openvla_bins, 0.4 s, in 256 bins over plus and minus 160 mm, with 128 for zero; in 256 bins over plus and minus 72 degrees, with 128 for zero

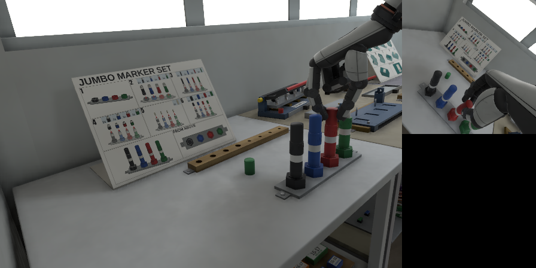R 299 -51 619, 7 95 32, -76 -15 63, 13, tips 20 49 176, 35 83 178, 9 84 177, -14 61 80, -31 60 72. Base. Camera 1167, -10 -94 -32

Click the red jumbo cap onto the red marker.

128 128 128 128 128 128 36 125 103 137 130 142 133 128 140 133 128 128 128 128 128 128 128 128 128
